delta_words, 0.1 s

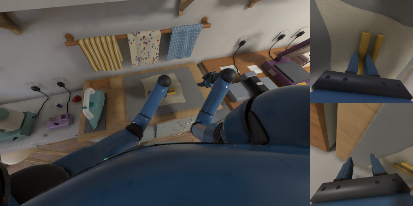R 342 585 496, -13 84 53, -62 35 -70, 50. L 41 663 427, -5 97 22, -22 -23 95, 21. Base. Camera 1548, 0 88 48, 100 0 0

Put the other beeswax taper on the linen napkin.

R right 0 L down 3 close 4 B500500500
